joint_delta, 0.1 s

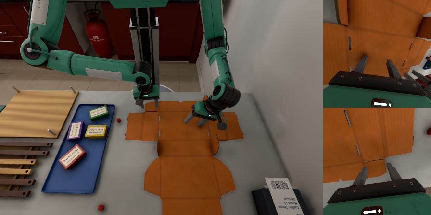R joints 49 19 -90 99 -130 80 -94, 428 15 30, 0 6 -100, -6 -100 -6, 60. L joints 14 18 -13 90 44 -95 11, 535 215 28, -3 -40 -92, -8 -91 40, 59. Torso joints 786. Base. Camera 868 48 619, -58 4 -81, 6 100 0

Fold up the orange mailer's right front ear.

R488501490497488489505500 L498497501488506508490501 B500500500
